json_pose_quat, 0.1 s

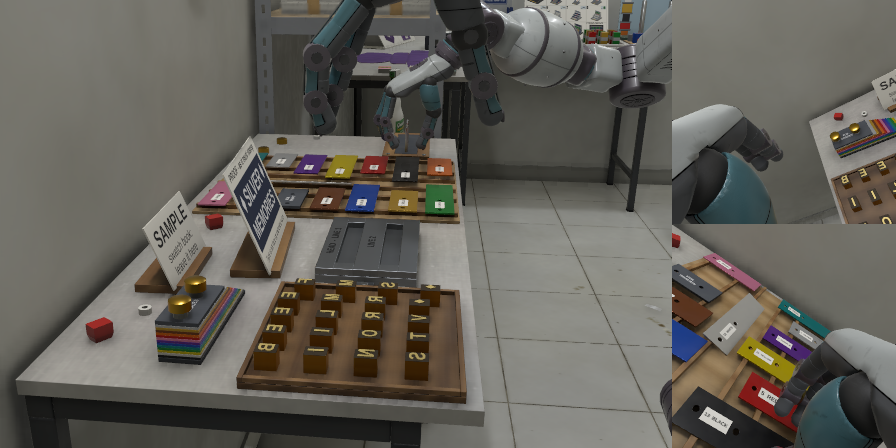R 623 -348 72, 2 1 -100, 100 3 2, 32, tips 21 32 153, 30 84 154, 6 84 154. L 580 468 291, 0 0 -100, -98 -20 0, 119, tips 22 14 152, 30 -130 154, 6 -130 154. Base. Camera 545 1114 415, 14 -93 -34, -99 -15 0
{"right": {"position": [0.623, -0.348, 0.072], "rotation": [0.005, 0.695, 0.719, 0.011], "gripper": 0.032, "thumb": [0.021, 0.032, 0.153], "index": [0.030, 0.084, 0.154], "middle": [0.006, 0.084, 0.154]}, "left": {"position": [0.580, 0.468, 0.291], "rotation": [0.002, 0.774, -0.633, 0.000], "gripper": 0.119, "thumb": [0.022, 0.014, 0.152], "index": [0.030, -0.130, 0.154], "middle": [0.006, -0.130, 0.154]}, "base": [0.000, 0.000, 0.000]}

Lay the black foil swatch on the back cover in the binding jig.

{"right": {"position": [0.621, -0.347, 0.062]}, "left": {"rotation": [0.002, 0.774, -0.633, 0.001]}}
